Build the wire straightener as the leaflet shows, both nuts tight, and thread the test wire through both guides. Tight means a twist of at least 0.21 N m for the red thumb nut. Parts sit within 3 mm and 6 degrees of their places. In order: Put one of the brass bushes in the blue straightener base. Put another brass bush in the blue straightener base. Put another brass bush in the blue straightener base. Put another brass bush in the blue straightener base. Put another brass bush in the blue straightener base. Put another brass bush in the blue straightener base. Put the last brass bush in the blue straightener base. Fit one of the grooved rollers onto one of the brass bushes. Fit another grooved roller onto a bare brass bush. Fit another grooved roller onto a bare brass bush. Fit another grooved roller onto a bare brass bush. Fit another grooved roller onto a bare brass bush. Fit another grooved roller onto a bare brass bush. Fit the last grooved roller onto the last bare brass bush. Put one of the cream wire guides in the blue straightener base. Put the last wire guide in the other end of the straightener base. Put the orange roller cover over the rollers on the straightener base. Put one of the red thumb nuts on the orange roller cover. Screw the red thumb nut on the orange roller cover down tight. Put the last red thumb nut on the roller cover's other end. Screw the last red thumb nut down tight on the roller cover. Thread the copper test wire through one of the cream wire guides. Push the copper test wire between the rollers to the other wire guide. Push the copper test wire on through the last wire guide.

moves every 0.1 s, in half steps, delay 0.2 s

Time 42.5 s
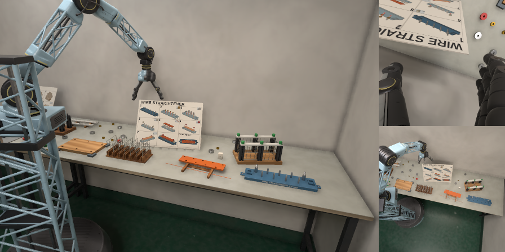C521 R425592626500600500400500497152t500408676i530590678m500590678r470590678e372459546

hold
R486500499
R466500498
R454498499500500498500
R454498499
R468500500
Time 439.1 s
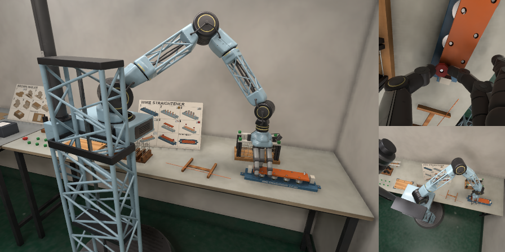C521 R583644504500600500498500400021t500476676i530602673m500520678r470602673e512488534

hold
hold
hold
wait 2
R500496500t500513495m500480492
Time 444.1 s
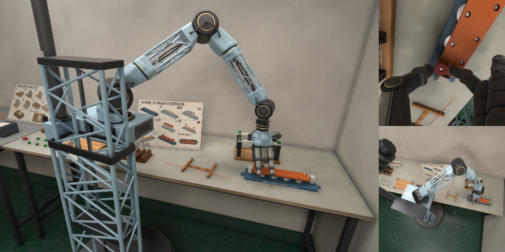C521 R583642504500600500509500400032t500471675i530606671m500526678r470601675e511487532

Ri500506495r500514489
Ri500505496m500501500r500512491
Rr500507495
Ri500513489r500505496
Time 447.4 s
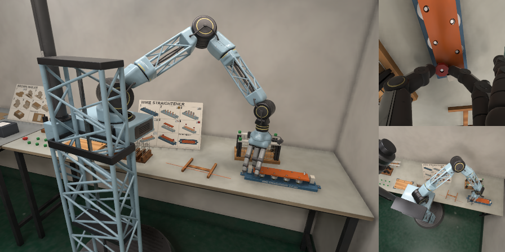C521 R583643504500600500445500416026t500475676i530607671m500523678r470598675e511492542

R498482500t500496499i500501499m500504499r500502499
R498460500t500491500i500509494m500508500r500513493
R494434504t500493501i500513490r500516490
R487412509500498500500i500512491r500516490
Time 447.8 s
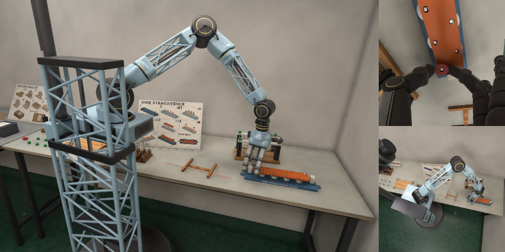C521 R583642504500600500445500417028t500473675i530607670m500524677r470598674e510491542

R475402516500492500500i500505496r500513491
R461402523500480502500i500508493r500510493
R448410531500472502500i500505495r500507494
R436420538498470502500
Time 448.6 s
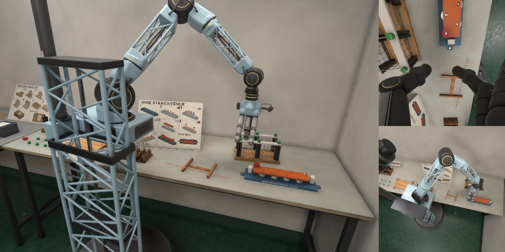C521 R565605515501600500469500405042t500466676i530620661m500532678r470624657e477460541

R410470558498468502500i500503497
R410476558500468502500i500503497
R407480556500466502500i500503497
R406484558500466502500i500503497
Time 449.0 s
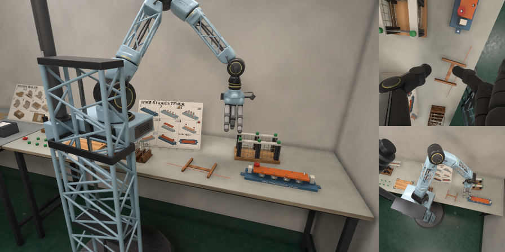C521 R545597527501600500493500400042t500466676i530618663m500532678r470624657e458449537

R406490560500468502500
R408494558500468502500
R408496558500466502500
R408496558500466502500i500506495
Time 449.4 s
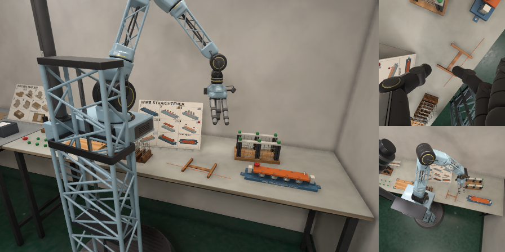C521 R525594539501600500518500402042t500466676i530616665m500532678r470624657e443441531

R408498558500466502500
R408500558500466502500
R406500558500466502500i500505496
R406500558500466502500i500505496
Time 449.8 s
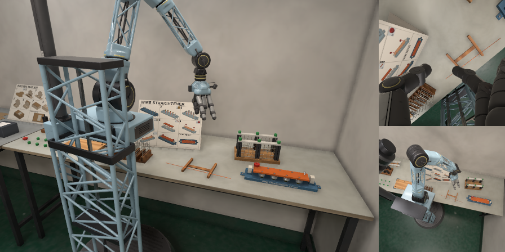C521 R504594552500600500543500410042t500466676i530618663m500532678r470624657e432437524

R406500558500464500500i500505496
R405500556502464502500i500504496
R403498552502466502500
R401498548500466502500
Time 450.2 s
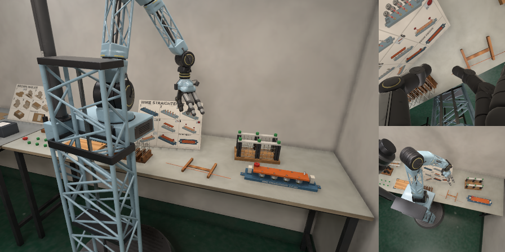C521 R484594565501600499566499425042t500466676i530622659m500532678r470624657e425435518

R399500545500464502500
R399500543500464502500
R396500537502464502500
R394500533502464502500
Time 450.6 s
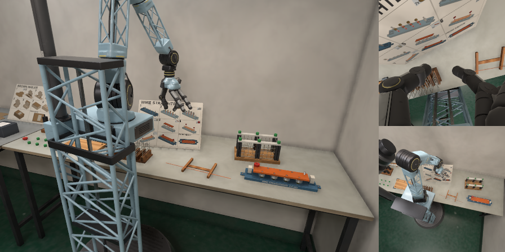C521 R462594575501600499584499445042t500466676i530624657m500532678r470624657e420434515

R394500531500464504500
R394500529500464504500
R419500521500472502500
R462498508
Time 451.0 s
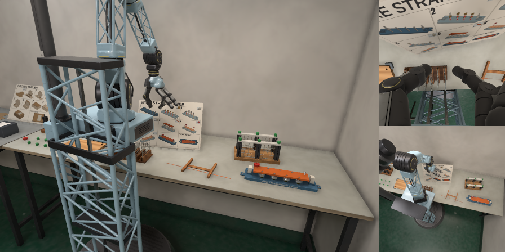C521 R439594582501600499595499470042t500466676i530625657m500532678r470624657e416434514

R494498502
hold
hold
hold
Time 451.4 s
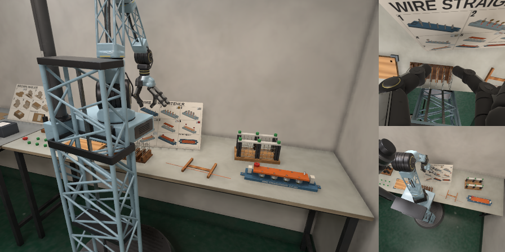C521 R431594584501600500598499479042t500466676i530625657m500532678r470624657e416434513

hold
R502500502
hold
hold
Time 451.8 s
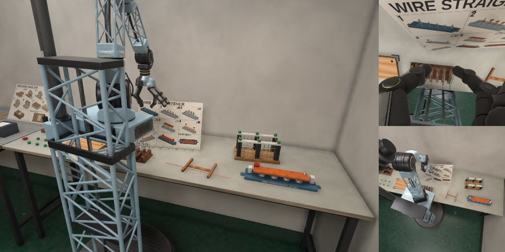C521 R431593584500600500598500479042t500466676i530625657m500532678r470624657e416434513

hold
R454500507500484500500
R407500516500468500500
R387500519500464500500
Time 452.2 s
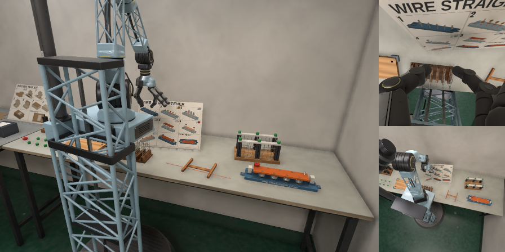C521 R431594584500600500598500480042t500466676i530625657m500532678r470624657e415434514

R389500517500464502500
R391500513500462502500
R388500511500462502500
R388500509500464502500
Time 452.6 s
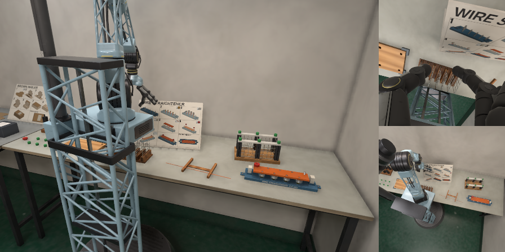C521 R407594588501600500600499507042t500466676i530625657m500532678r470624657e410435516

R390500507500464502500
R390500505500464502500e463508514
R388500503500464502500e461508517
R384500503500462502500
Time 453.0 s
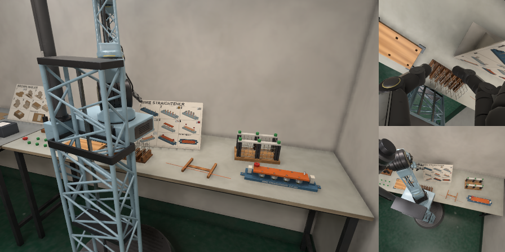C521 R383593590501600500594499534042t500466676i530625657m500532678r470624657e403436519

R388500501500464502500
R392500501500464502500
R390500501500464502500
R390500501500464502500
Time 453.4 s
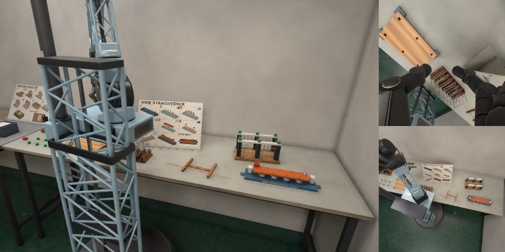C521 R359593591501600500581499559042t500466676i530625657m500532678r470624657e395438524

R390500501500466502500
R390500503500466502500
R390502503500466502500
R392504501500466502500
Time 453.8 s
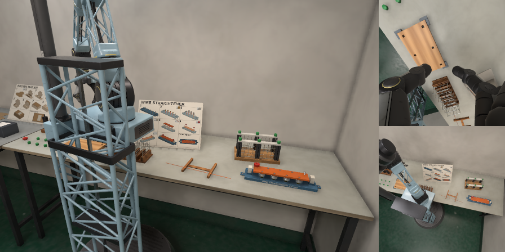C521 R334593591501600500562499578042t500466676i530625657m500532678r470624657e385442530

R392504501500466502500
R392504501500466502500
R390508501500466502500
R392512501500466502500
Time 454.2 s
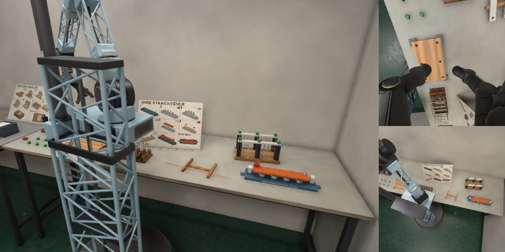C521 R310594591501600500539500592042t500466676i530625657m500532678r470624657e374448537

R392514501500466502500
R394516503500468500500
R392520503500468502500
R394526501500468502500
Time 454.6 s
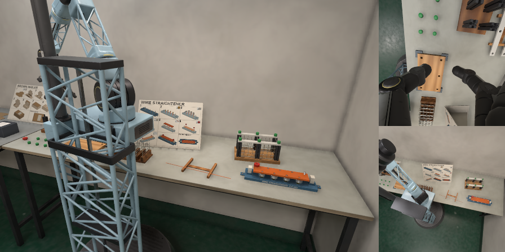C521 R287597592501600500514500599042t500466676i530625657m500532678r470624657e361457544

R398528501502468502500
R398534501502468502500
R400540502500468502500
R402550502500470502500
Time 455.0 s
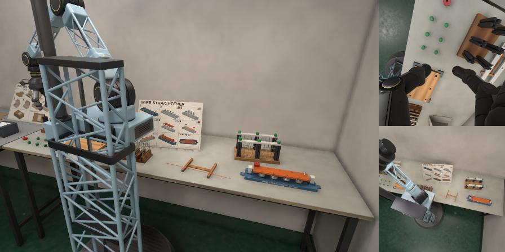C521 R266602592501600500492500600042t500466676i530625657m500532678r470624657e351467549

R408556504502470502500
R416566501502470502500
R422576501500470502500
R436588502500472502500
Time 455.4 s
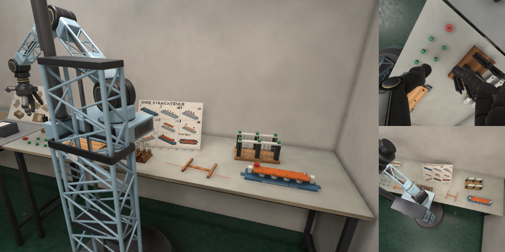C521 R245612592501600500469501595042t500466676i530625657m500532678r470624657e336484555

R450594501502474504500
R466598500502484504500
R480596501
R490580501
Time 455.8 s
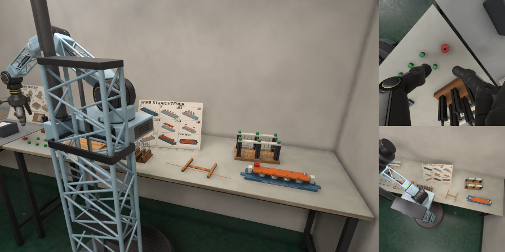C521 R229633593501600500448501585042t500466676i530625657m500532678r470624657e322509559

R496554500
R502526500
hold
hold
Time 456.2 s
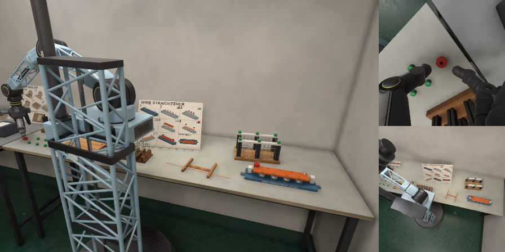C521 R227648593501600500447501585042t500466676i530625657m500532678r470624657e318517560

hold
R500516500500514500500t500502500m500499500
R500532500500526500500t500505500m500495500
R502536498500522500500t500509500m500492500
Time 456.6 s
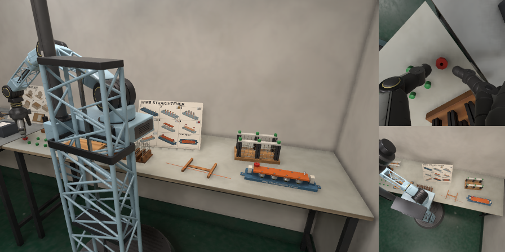C521 R227649593500600500448500586042t500466676i530625657m500532678r470624657e318518559

R502528498500512500500t500511500m500490500
R502516498t500511500m500489500
Rt500503499i500499501m500496499r500499501
R500506500t500505498i500495505m500490496r500494505
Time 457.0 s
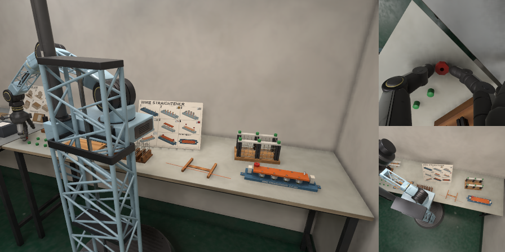C521 R227656592500600500461500592025t500475676i530625657m500524678r470624657e316521559

Rt500509496i500493506m500483493r500493506
Rt500510496i500493506r500492506
Rt500511496i500492506m500483494r500492506
Ri500492506r500492506
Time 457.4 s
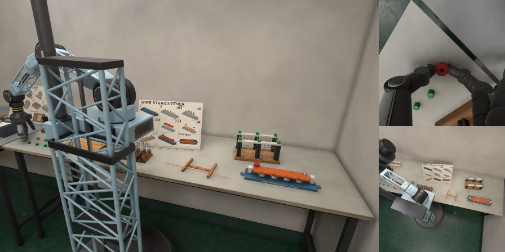C521 R227656592500600499461501592023t500476675i530619662m500522677r470619662e316522559

Ri500492506r500492505
Ri500492505r500492505
R500498502i500493505r500492505
R500478502i500495503r500492505
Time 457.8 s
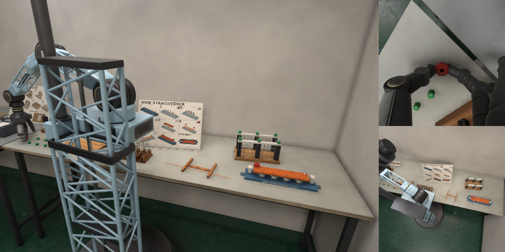C521 R227656592500600499461501592022t500476675i530610669m500522677r470609669e316522559

R500458500i500496502r500492504
R502462498i500500499r500494503
Ri500498501r500495502
Ri500496502r500496502
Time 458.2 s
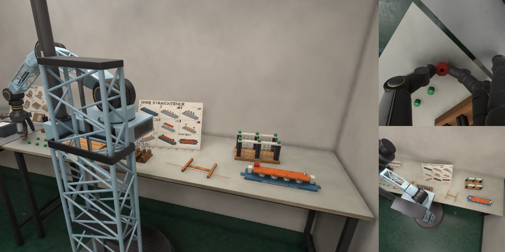C521 R227651593500600500461500592022t500476675i530603673m500522677r470600674e317518558

Ri500494503
hold
R500498500
Ri500497501
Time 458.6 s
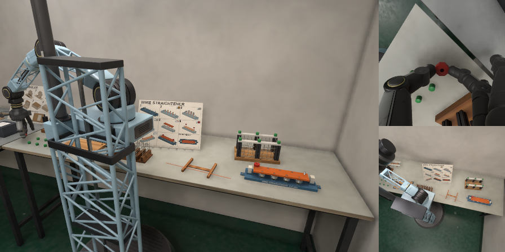C521 R227650592500600500460500592022t500476675i530599675m500522677r470595676e317517558

R500498500
hold
hold
R506454500500502500500
R514408499500506500500
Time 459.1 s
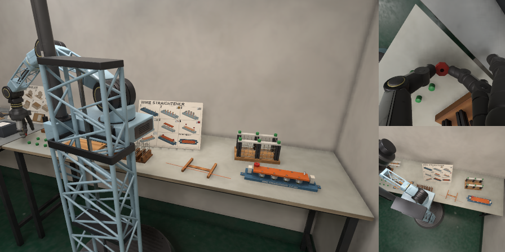C521 R227650592500600500460500592022t500476675i530595676m500522677r470594677e317517558

R524384498500508502500
R536392498500508500500
R544396501500508498500
R554404499498510498500
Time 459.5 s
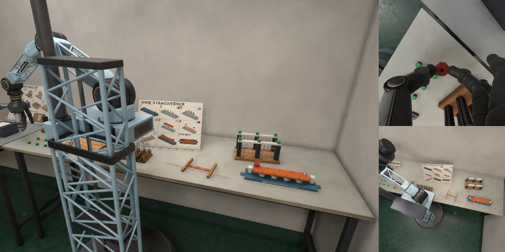C521 R229634592499600500464500593022t500476675i530595676m500522677r470594677e322505557

R568410498498510500500
R578416499500510498500
R584426499500510498500
R590434498498510498500
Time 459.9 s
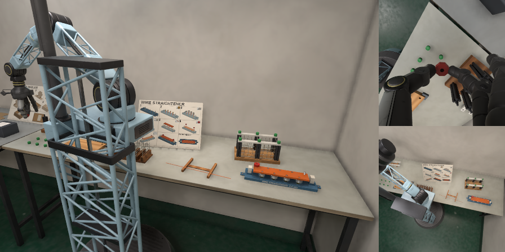C521 R243611592499600500471499596022t500476675i530595676m500522677r470594677e337481552

R598444500498510498500
R602452499498510498500
R604460497498510498500
R608464499500512498500
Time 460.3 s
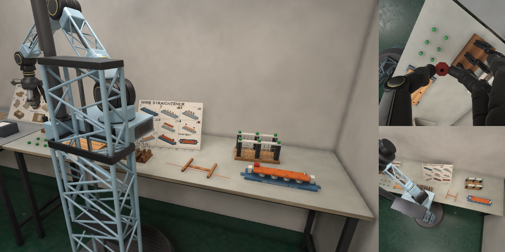C521 R263598592499600500479499598022t500476675i530595676m500522677r470594677e353464548

R610470499500512498500
R610474497498510498500
R610480499498510498500
R610484499500510498500
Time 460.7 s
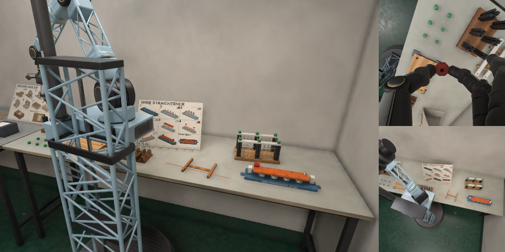C521 R287590591499600501487499599022t500476675i530595676m500522677r470594677e369452541

R612486497500510498500
R612488499498510498500
R612494501498510498500
R612496499500510498500
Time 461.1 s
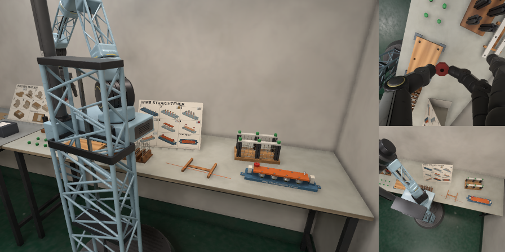C521 R311587591499600501495499600022t500476675i530595676m500522677r470594677e383444534

R610496497500510498500
R612498497500510498500
R612500501500510498500
R612500499498510498500
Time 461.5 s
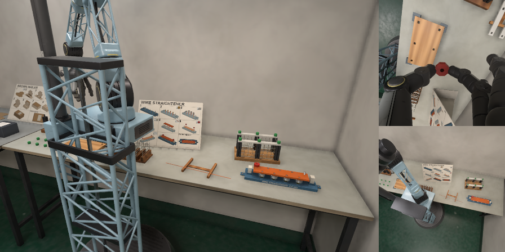C521 R335586591499600501503500600022t500476675i530595676m500522677r470594677e395439526

R612498497498508498500
R612500499500506498500
R612500499
R612500499500502498500
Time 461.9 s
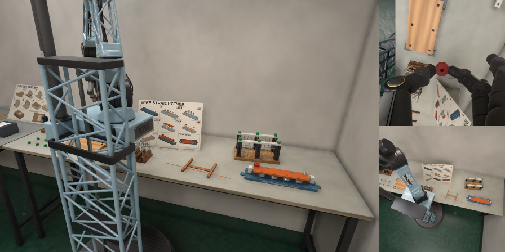C521 R357586590499600500509500600022t500476675i530595676m500522677r470594677e402436521

R612500499
R612498499
R612498497
R612500495
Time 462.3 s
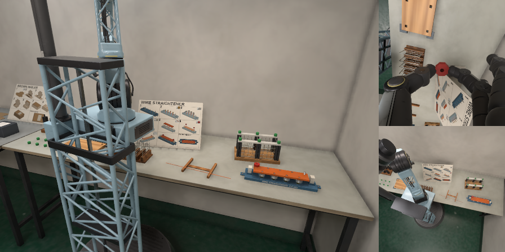C521 R384586590499600500511500599022t500476675i530595676m500522677r470594677e411434513

R612500491
R611500487
R611500483
R611500481
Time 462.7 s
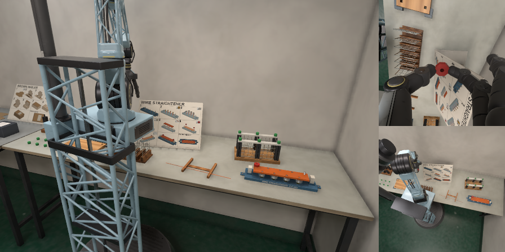C521 R409586588499600500511500599022t500476675i530595676m500522677r470594677e415433508

R609500479
R609500475
R610500471
R602498471
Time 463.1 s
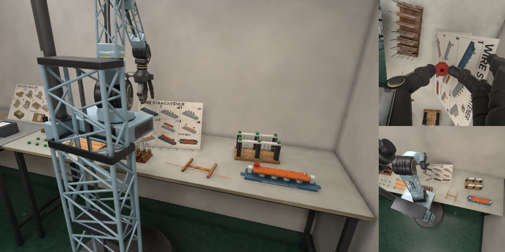C521 R432586584499600500511500599022t500476675i530595676m500522677r470594677e418433506

R563498482
R520500495
hold
hold
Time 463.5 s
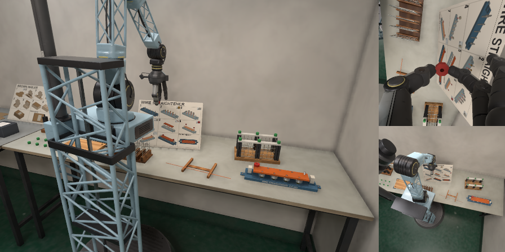C521 R449586579498600500511500599022t500476675i530595676m500522677r470594677e420433505

R502500500500500498500
hold
R524500492
R567498478
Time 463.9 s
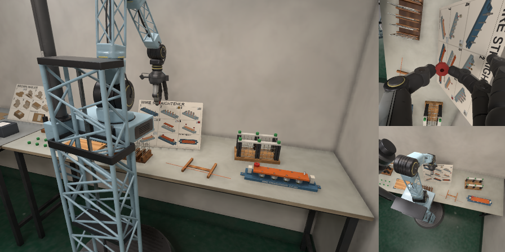C521 R449586579500600500511500599022t500476675i530595676m500522677r470594677e420433505

R598498466
R606500459
R606500459
R603500457
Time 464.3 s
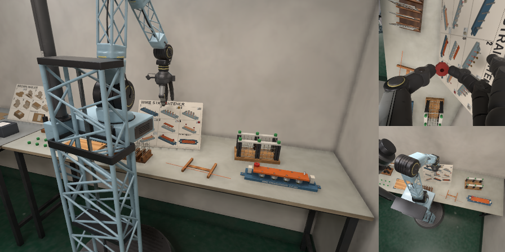C521 R465586574499600500510500599022t500476675i530595676m500522677r470594677e423433506

R603502455
R603500453
R603500453
R601500451
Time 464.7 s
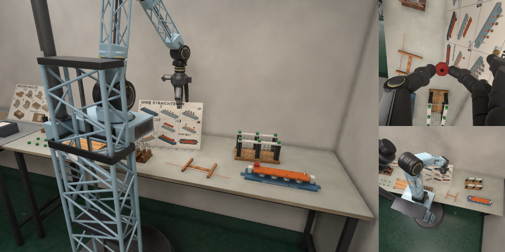C521 R487586564499600501511499599022t500476675i530595676m500522677r470594677e429434511

R599502450498500498500
R599500450e538512534
R601500449
R601500449
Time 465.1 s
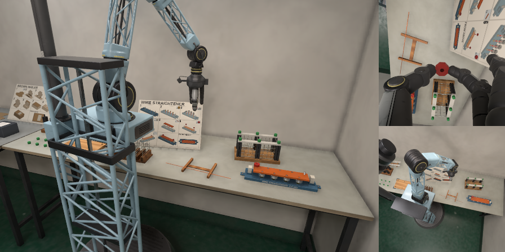C521 R509586554499600500510500599022t500476675i530595676m500522677r470594677e438436517

R601500447
R599500450
R597500450
R599500450
